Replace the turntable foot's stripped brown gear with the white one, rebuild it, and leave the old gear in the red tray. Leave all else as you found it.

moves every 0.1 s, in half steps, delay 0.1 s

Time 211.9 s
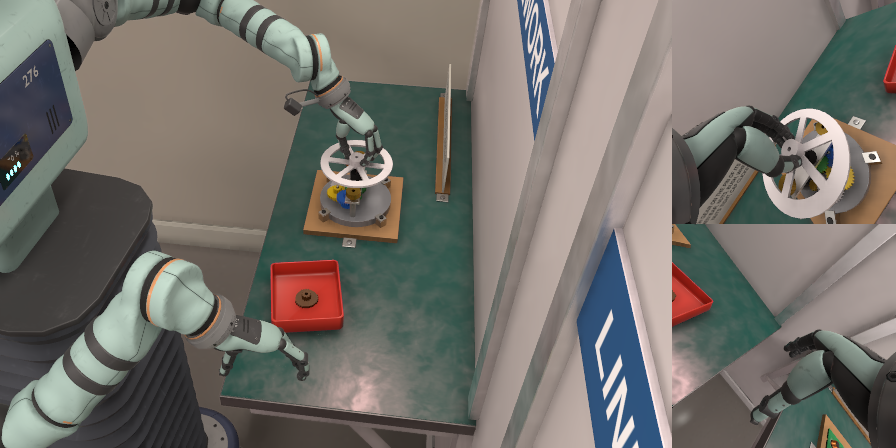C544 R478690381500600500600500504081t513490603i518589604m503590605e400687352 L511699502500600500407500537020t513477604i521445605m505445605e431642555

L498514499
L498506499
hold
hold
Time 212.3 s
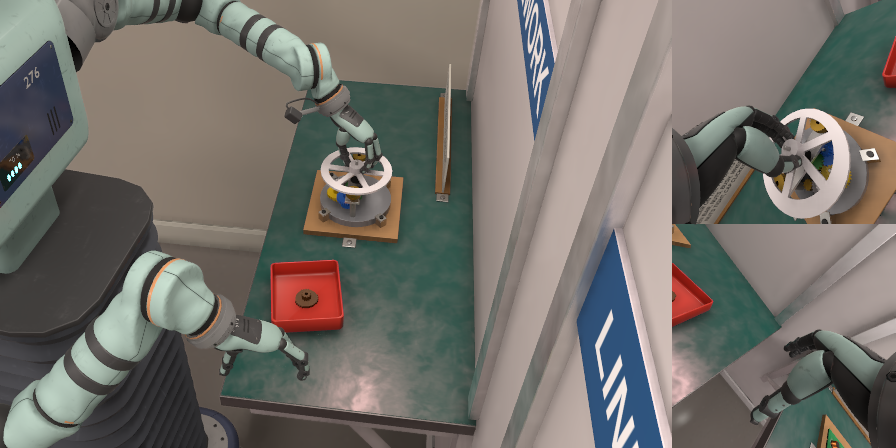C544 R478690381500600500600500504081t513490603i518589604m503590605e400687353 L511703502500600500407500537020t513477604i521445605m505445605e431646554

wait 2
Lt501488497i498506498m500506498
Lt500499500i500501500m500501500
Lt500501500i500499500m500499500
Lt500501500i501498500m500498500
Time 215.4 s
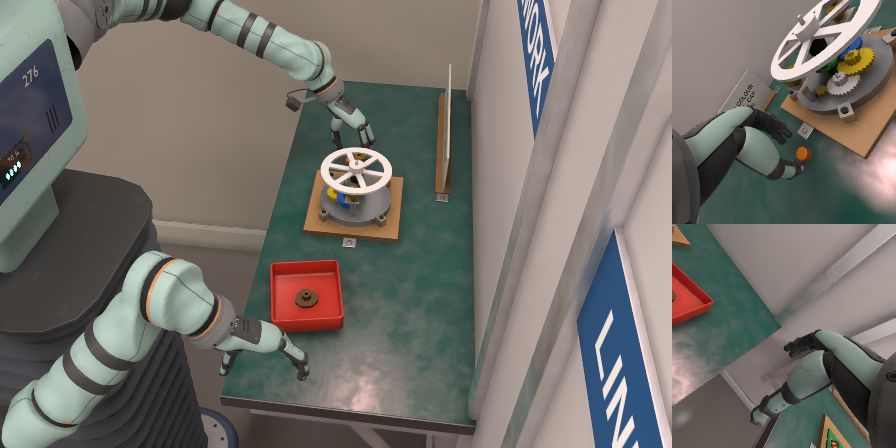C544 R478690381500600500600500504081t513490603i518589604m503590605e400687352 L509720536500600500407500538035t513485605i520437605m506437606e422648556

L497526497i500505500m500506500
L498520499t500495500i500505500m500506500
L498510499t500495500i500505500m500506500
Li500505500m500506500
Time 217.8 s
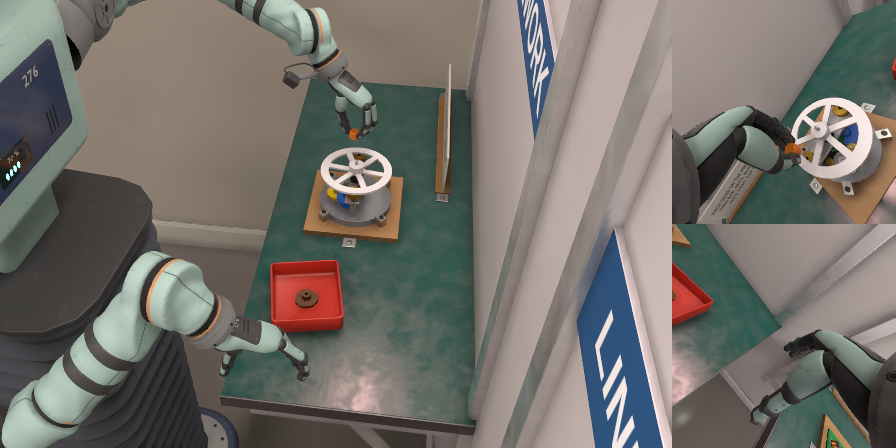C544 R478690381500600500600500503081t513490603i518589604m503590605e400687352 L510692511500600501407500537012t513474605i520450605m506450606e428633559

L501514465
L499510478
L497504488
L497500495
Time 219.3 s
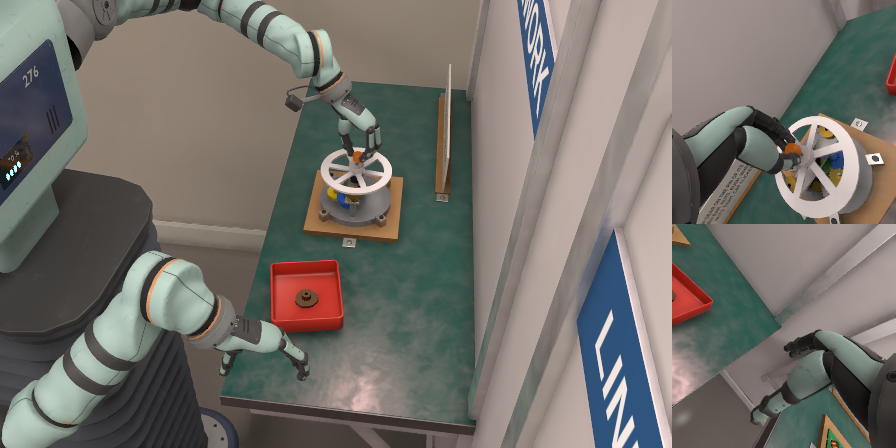C544 R478690381500600500600500504081t513490603i518589604m503590605e400687352 L511697502500600500407500538012t513474605i520450605m506450606e432641555

L496504499
hold
hold
hold
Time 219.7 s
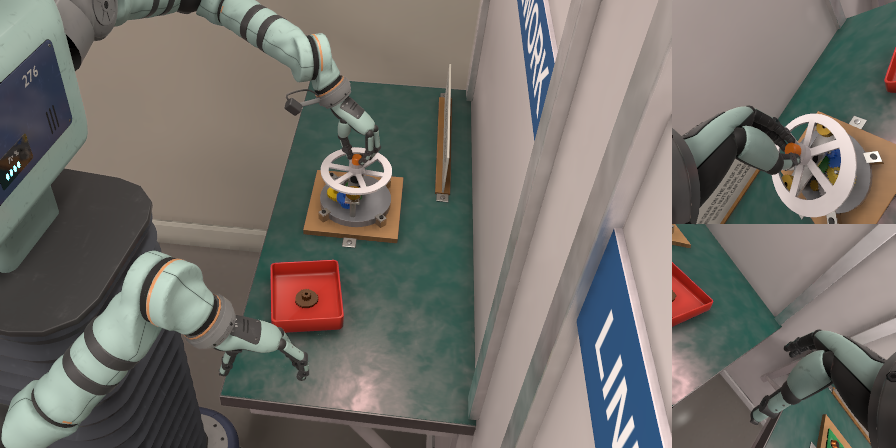C544 R478690381500600500600500504081t513490603i518589604m503590605e400687352 L511699502500600500407500538012t512474605i520450605m506450606e432642555

hold
L498498499
L500502498
L500502498t502487496m499508497
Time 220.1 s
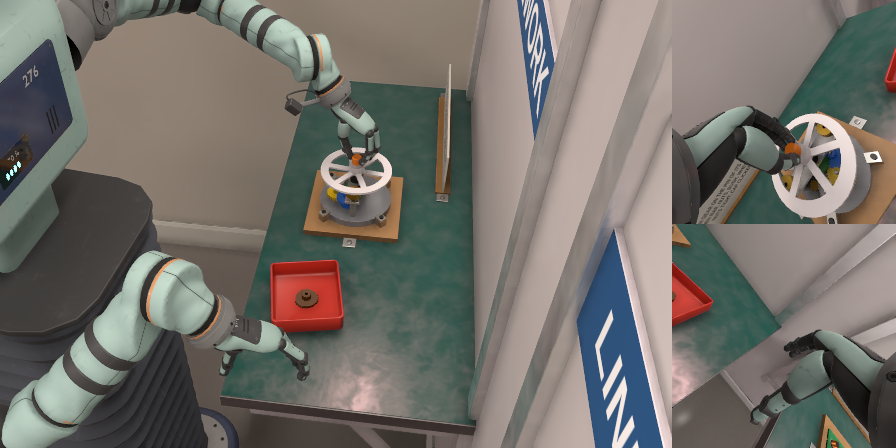C544 R478690381500600500600500504081t513490603i518589604m503590605e400687352 L511699502500600500407500538012t512474605i520450605m506450606e432642555

hold
hold
hold
hold
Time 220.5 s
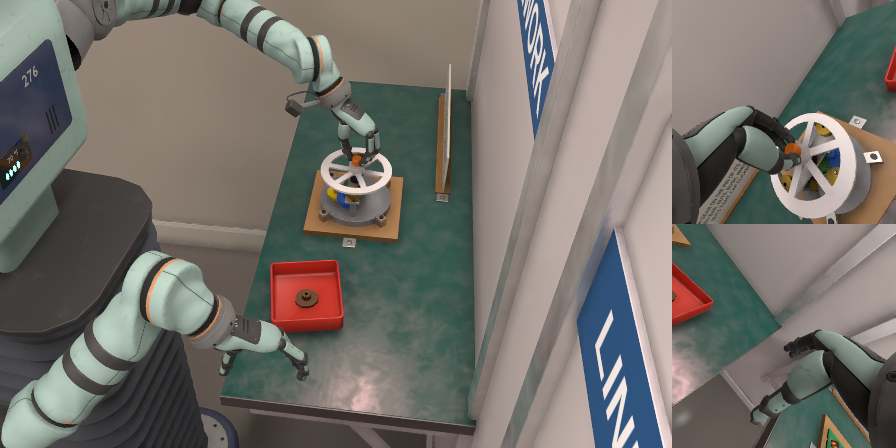C544 R478690381500600500600500504081t513490603i518589604m503590605e400687352 L511699502500600500407500538012t513475605i520450605m505451606e432643555

Lt501489497i499504499m500504498
Lt500496499i500501499m500502499
Lt500501500i500499500m500499500
Lt500501500i500499500m500499500
L498496499t500502500i500498500m500498500
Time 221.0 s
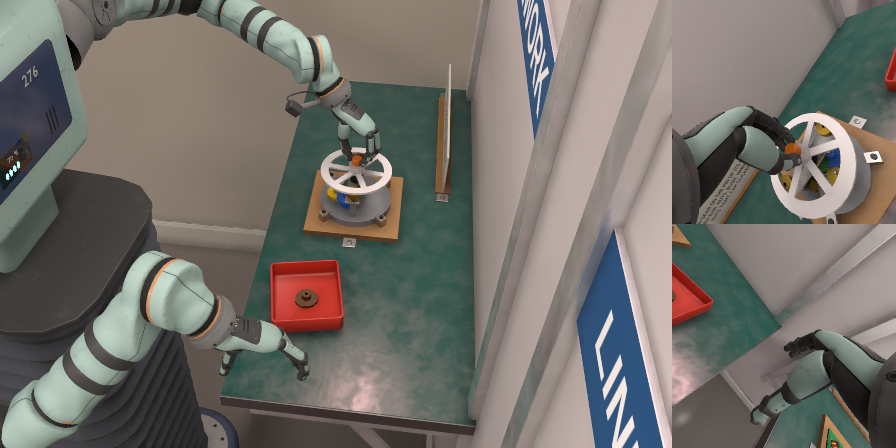C544 R478690381500600500600500504081t513490603i518589604m503590605e400687352 L511699502500600500407500538013t513476605i520449605m505450606e432643555

L498492499t500502500i500497500m500497500
L498482499t500505500i500495500m500493500
L498474499t500503500m500493500e499492504
L498480499t500501500
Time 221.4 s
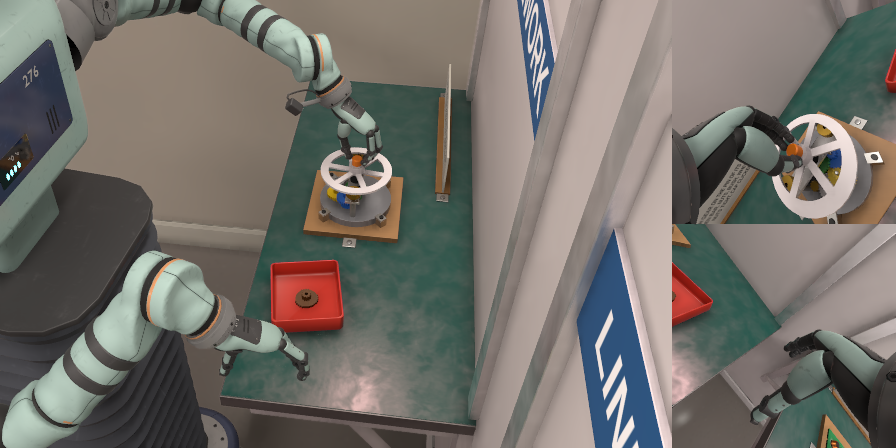C544 R478690381500600500600500504081t513490603i518589604m503590605e400687352 L511697502500600500407500538022t513479605i520445605m505445606e432641555

Li500498500m500498499
hold
hold
hold
L494496500t500495499i500501500m500502500
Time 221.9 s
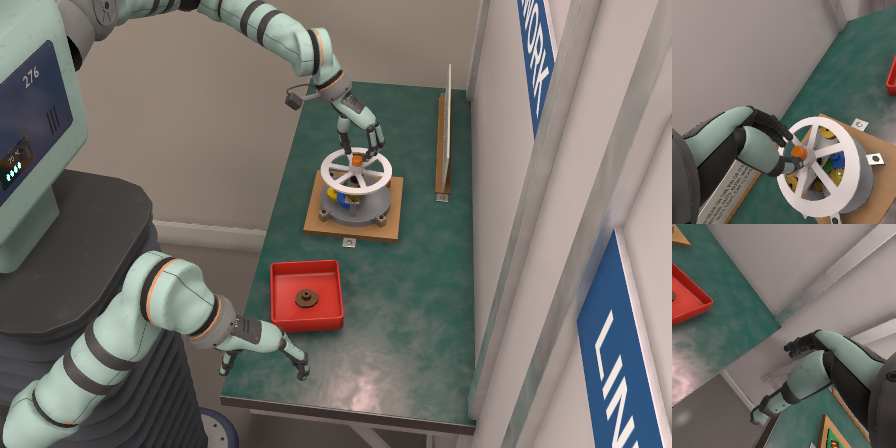C544 R478690381500600500600500504081t513490603i518589604m503590605e400687353 L511696502500600500407500538025t513480605i520442605m505442605e432641555

L490496501t500493499i500504500m500504500
hold
Li500504500m500504500
Lt499497500i500504500m501504500
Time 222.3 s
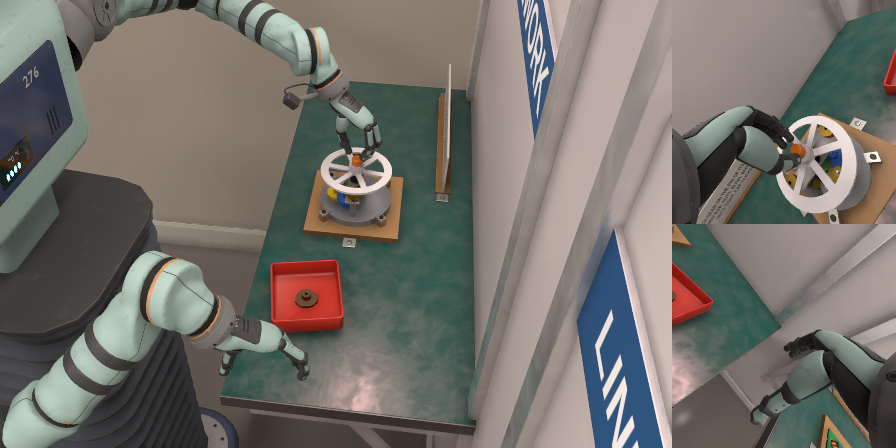C544 R478690381500600500600500504081t513490603i518589604m503590605e400687353 L510696502500600500407500538015t513474604i520446605m505446605e431640556

Li500504500m501504500
L498498499t500498500i500504500m500504500
L498500499t500497500i500504500m500504500
L498504499t501492498i499503499m499504499
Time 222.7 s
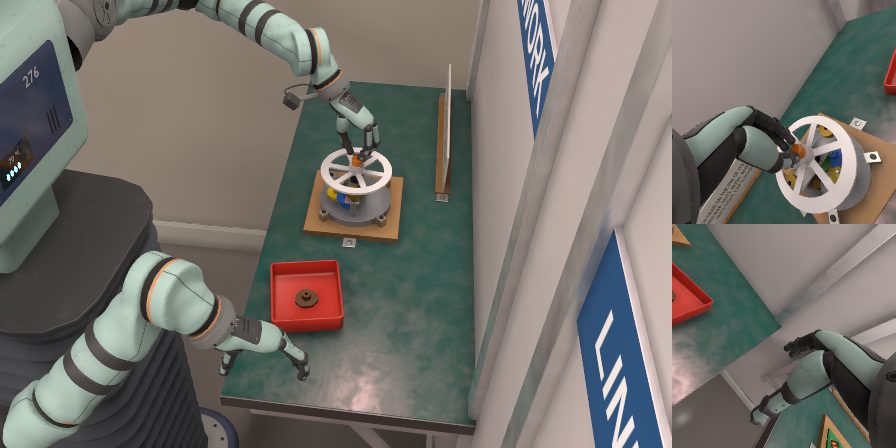C544 R478690381500600500600500504081t513490603i518589604m503590605e400687352 L510696502500600500407500538009t513471604i520450605m505450605e431641556

L498508499t500500501i500501500m500501500
L498512499t500495498i500503499m500503499
L496516499t500498499i500502500m500501500
L494520501t500497499
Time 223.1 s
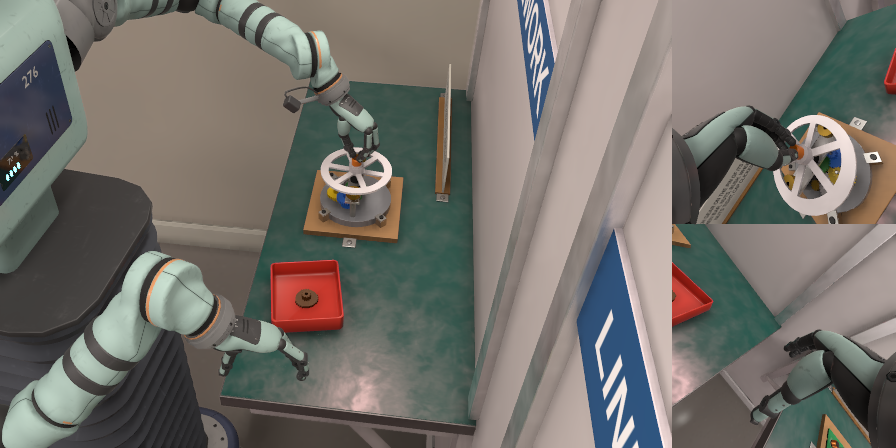C544 R478690381500600500600500503081t513490603i518589604m503590605e400687353 L511697502501600500407501538001t513467603i520452605m505455603e431642555

L496522501t501496499i499503499m500500501
Lt501496499m500500501
L499518502t501498500i499502499m500498502
L499508502
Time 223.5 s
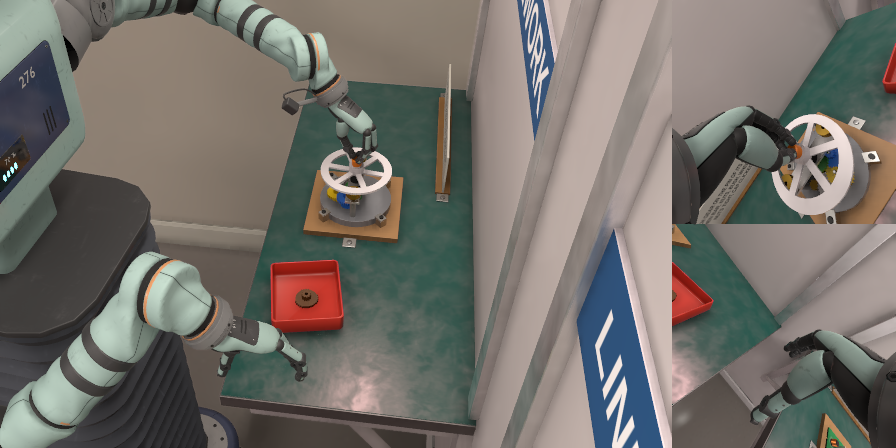C544 R477690380500600500600499504081t513490603i518589604m503590605e400687352 L510698502501600500407501538000t512466603i520452605m505457602e431642555

L499498502
L499490502
L499486502t501497499i500504499m500500501
L496486501t501498499
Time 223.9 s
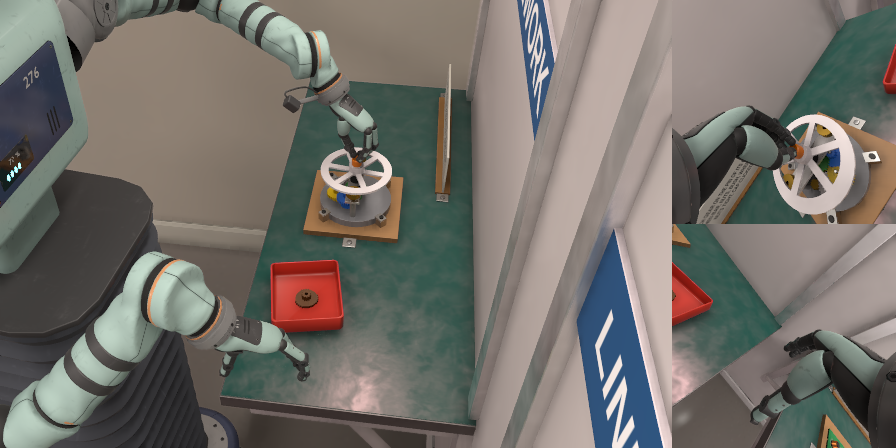C544 R478690381500600500600500504081t513490603i518589604m503590605e400687352 L511697502500600500407500538000t513465603i519453605m505455604e431641555

hold
Lt500505502i500498501m501497501
hold
Lt499508502i500494501m500493501
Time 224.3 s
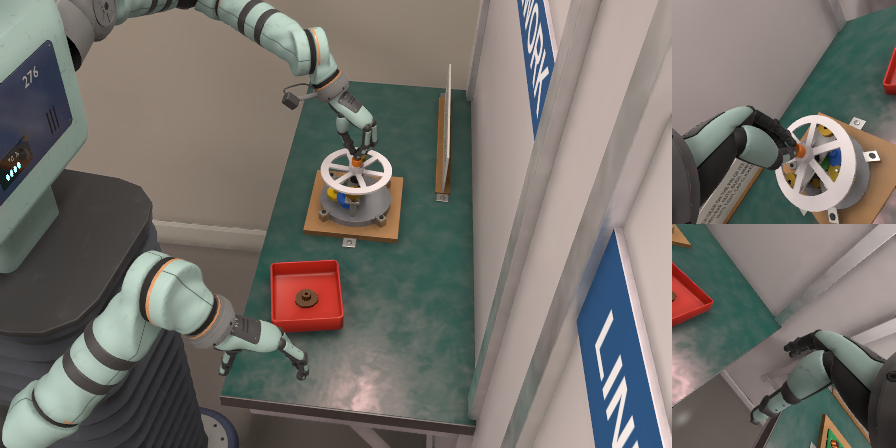C544 R478690381500600500600500504081t513490603i518589604m503590605e400687353 L510696503500600500407500538000t513466603i520454605m505454604e431640556

L500498498t500511501i500490501m500489501
Lt500510500i500490500
hold
hold
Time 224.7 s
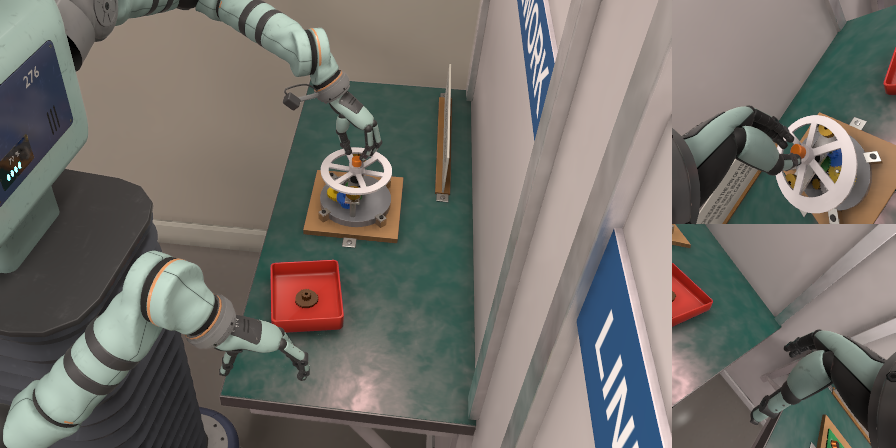C544 R478690381500600500600500504081t513490603i518589604m503590605e400687353 L510696503500600500407500538021t513477604i520443605m505443605e431640556

L498500499t500502500
L498506499
L500508498
L500508498
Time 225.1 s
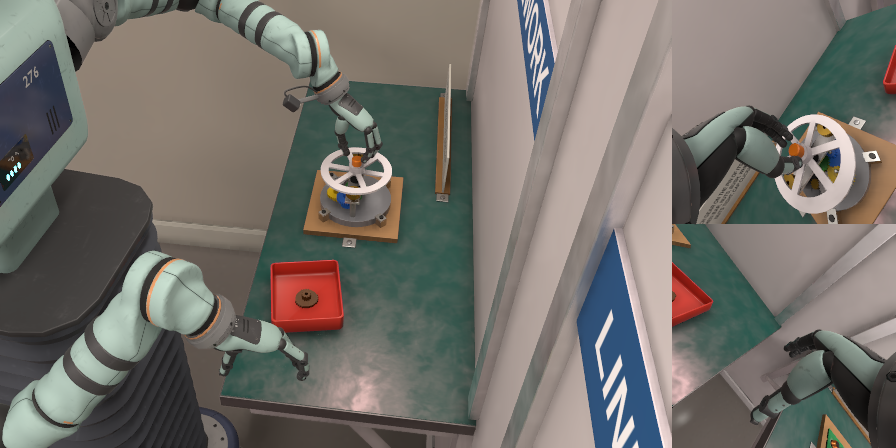C544 R478690381500600500600500504081t513490603i518589604m503590605e400687353 L510697502500600500407500538024t513479604i520442605m505443606e431641556

L498508499
L498508499
hold
hold
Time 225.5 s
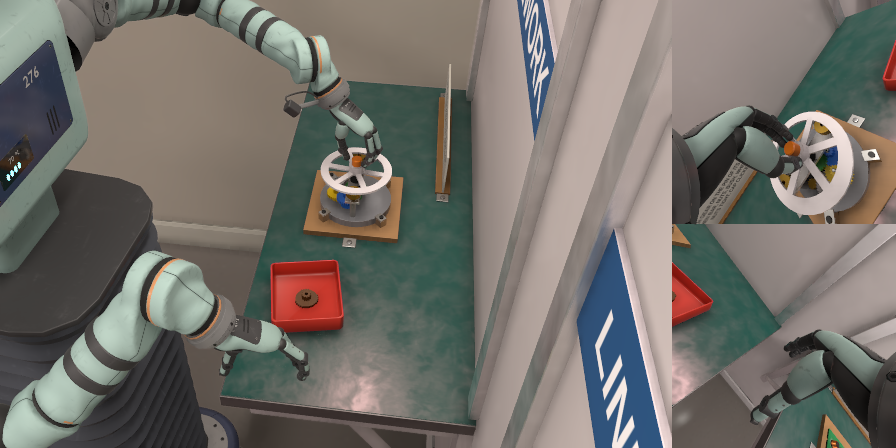C544 R478690381500600500600500504081t513490603i518589604m503590605e400687353 L511700502500600500407500538024t513479604i520442605m505443606e431643555

hold
Lt500495500i500504500m500506500
hold
Li500504500m500506500
Lt500496500i500504500m500501499
Lt500496500i500505500
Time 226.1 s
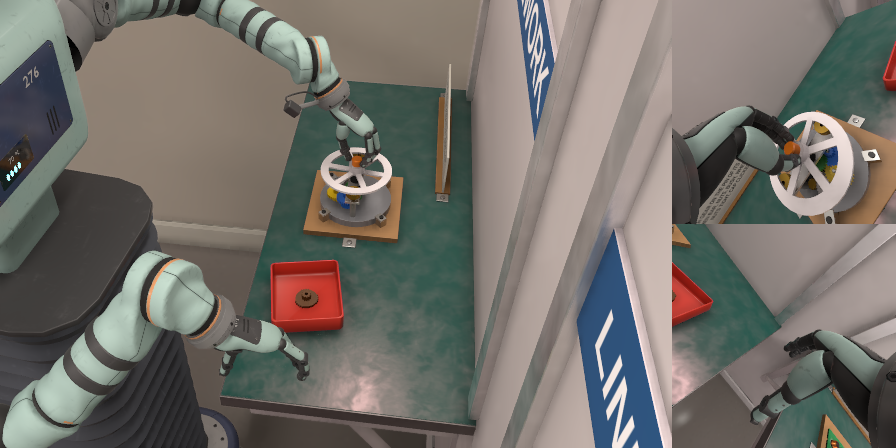C544 R478690381500600500600500504081t513490603i518589604m503590605e400687353 L511700502500600500407500538016t513475604i520446605m506447606e431643555

Lt499500500i501500500m500502499
Lt500495498i500502499m500505498
Lt501491497i499504498m499508498
L498494499
L498490499i499505499
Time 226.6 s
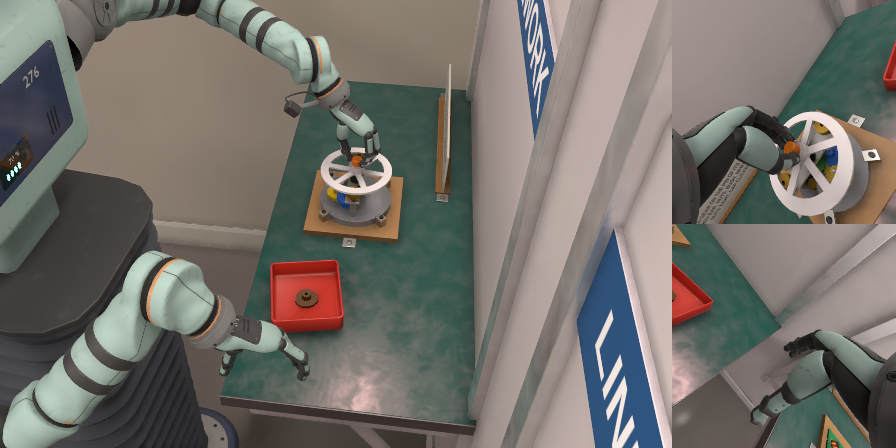C544 R478690381500600500600500504081t513490603i518589604m503590605e400687353 L511700502500600500407500538013t513473604i520447605m505448605e431643555

L498490499t501491498m500506498
Lt501489496i499506498
Lt501488496m500507497
Lt501487496i499507498
Lt501486496m500508497
hold
Lt501490497i499506498m500506497
Lt500497499i500502499m500502499
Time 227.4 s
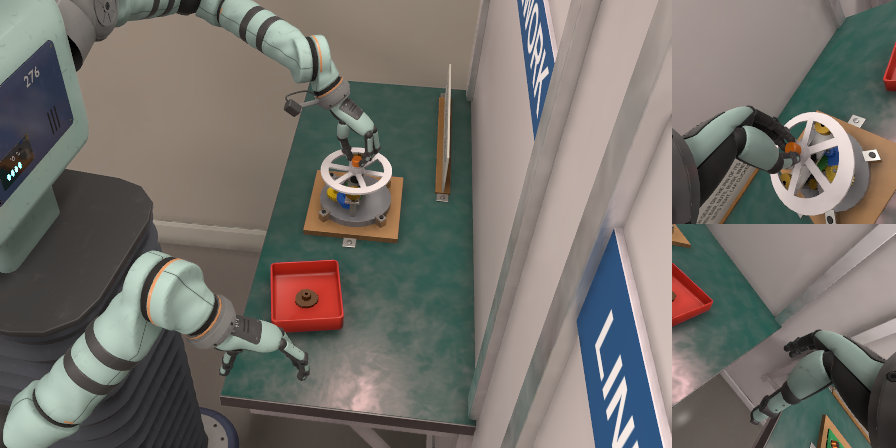C544 R478690381500600500600500504081t513490603i518589604m503590605e400687352 L511699503500600500407500538012t513473604i520447605m505449606e431643555

Lt500501500i500499500m500499500
Lt500501500i500498500m500499500
Lt500502500i500498500m500498500
L498492499i500497500m500498500
L498490499t500505500i500494500m499493499
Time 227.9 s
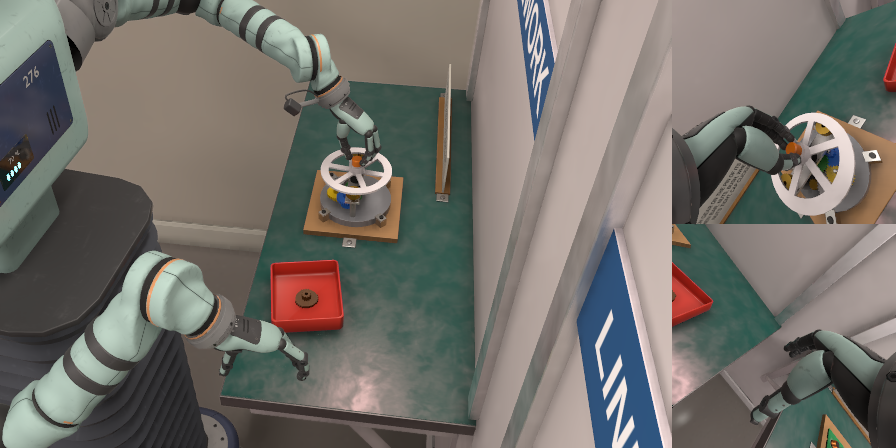C544 R478690381500600500600500504081t513490603i518589604m503590605e400687352 L511699502500600500407500538016t513475605i520445605m505446606e431642555

L498484499t500511500i500489500m500488499
L496476501t500516500i500485500m500484499
L493470512i500489500
L490466525
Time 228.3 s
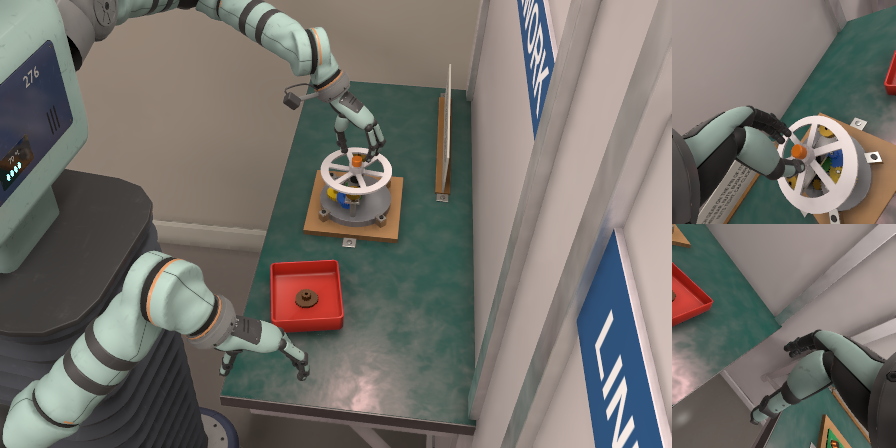C544 R478690381500600500600500504081t513490603i518589604m503590605e400687352 L511695503500600500407500538041t513486605i520433606m505433605e431640556

L486462543m500498500
L481462556
L480462561e466432521
L482462558e470440514
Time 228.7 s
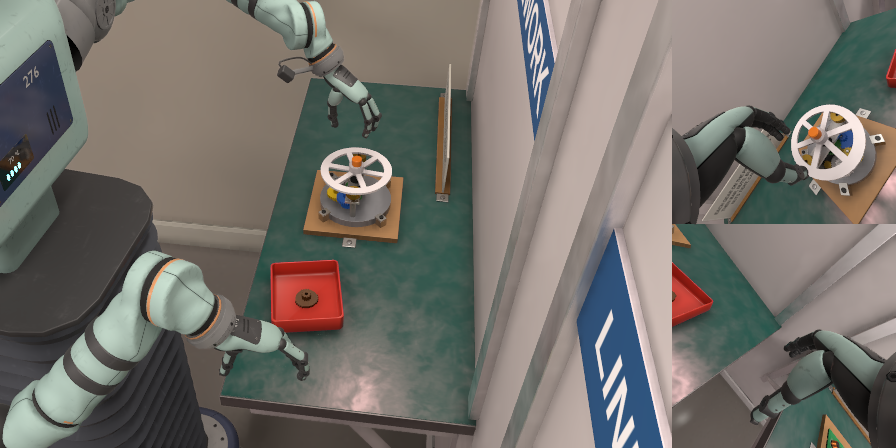C544 R478690381500600500600500504081t513490603i518589604m503590605e400687353 L508687513500600500407500538050t513492605i520429605m505429605e426628560

L485466547e478446510
L487472532
L494484516
hold
